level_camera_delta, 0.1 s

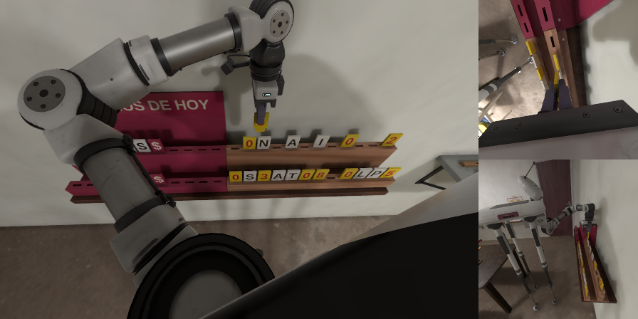R 58 324 397, 1 100 -1, -2 1 100, 5. Base. Head -23 52. Camera 1428, 0 79 61, 100 0 0

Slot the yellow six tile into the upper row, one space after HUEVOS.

R444500498500500500495 B500500500 E500500
